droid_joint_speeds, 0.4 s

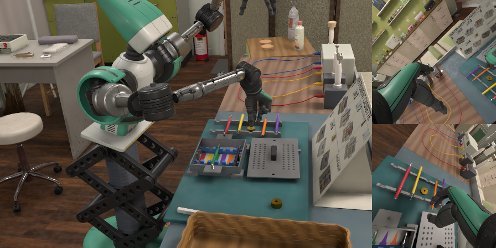R joints 118 29 -96 89 113 -64 -26, 534 3 91, -1 -15 -99, 13 98 -15, 23, tips 15 28 124, 23 66 126, 6 66 125, -10 40 66, -22 38 60. L joints 140 56 -68 91 89 -111 35, 480 280 410, 0 0 -100, -100 0 0, 96, tips 15 12 123, 21 -106 124, 4 -106 125, -13 -107 122, -28 -104 102. Torso joints 149. Base. Camera 893 -1366 765, -37 82 -43, 92 38 -8

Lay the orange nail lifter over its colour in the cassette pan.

[0.33, -0.17, -0.35, 0.25, -0.61, 0.45, 1.80, 0.76, 0.000, 0.000, 0.000, 0.000, 0.000, 0.000, 0.000, 0.000, 0.000, 0.000, 0.000, 0.000, 0.000, 0.000, 0.000, 0.01, 0.00, 0.00, -0.01, 0.00, -0.01, 0.00, 0.00, 0.000, 0.000, 0.000, 0.000, 0.000, 0.000, 0.000, 0.000, 0.000, 0.000, 0.000, 0.000, 0.000, 0.000, 0.000, -0.002, 0.000, 0.000, 0.000]
